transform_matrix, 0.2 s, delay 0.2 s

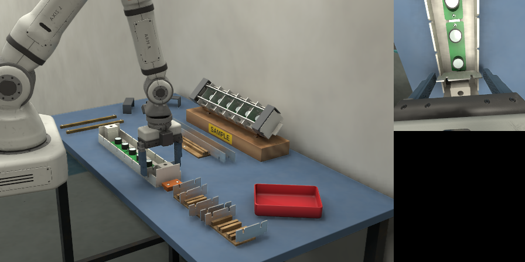R 423 -52 38, 1 0 -100, 98 21 1, 96. Base. Camera 35 -1371 670, 33 87 -36, 94 -35 0
matrix: -0.214 0.977 0.012 0.423 0.977 0.214 -0.002 -0.052 -0.005 0.011 -1.000 0.038; gripper: 0.096
base: 0.000 0.000 0.000

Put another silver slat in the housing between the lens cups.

matrix: -0.214 0.977 0.011 0.423 0.977 0.214 -0.003 -0.052 -0.005 0.010 -1.000 0.047
